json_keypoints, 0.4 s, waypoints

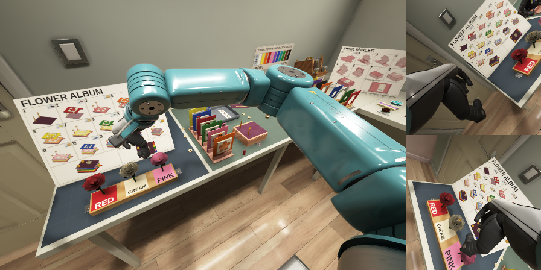R 529 -5 158, -2 0 -100, 86 51 -2, 21, tips 16 21 107, 17 72 107, 6 43 74. L 499 329 201, 0 0 -100, -97 22 0, 24, tips 16 -19 106, 17 -74 108, 6 -43 74. Base. Head -28 40. Camera 191 -40 460, 68 -36 -64, -47 -88 0
{"right": {"points": [531.3, -4.8, 277.5, 511.5, -15.8, 157.9, 546.9, 5.3, 157.2], "thumb": [16.4, 21.5, 106.7], "index": [16.7, 71.9, 107.4], "middle": [6.1, 43.5, 74.2]}, "left": {"points": [498.3, 328.4, 321.3, 477.1, 333.5, 201.2, 520.3, 323.7, 201.4], "thumb": [16.3, -19.4, 106.4], "index": [16.9, -74.1, 108.1], "middle": [6.4, -43.3, 73.8]}, "base": [0.0, 0.0, 0.000], "head": [-0.489, 0.698]}

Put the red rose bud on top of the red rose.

{"right": {"points": [513.7, -147.9, 295.6, 492.3, -156.7, 176.0, 531.0, -141.2, 175.2], "thumb": [16.5, 21.5, 106.7], "index": [16.4, 71.8, 107.4], "middle": [6.1, 43.6, 73.7]}, "left": {"points": [498.6, 328.3, 321.2, 477.2, 333.5, 201.1, 520.6, 323.6, 201.2], "thumb": [16.3, -18.9, 106.9], "index": [16.9, -74.2, 108.1], "middle": [6.4, -43.5, 74.1]}, "base": [0.0, -0.2, 0.000]}
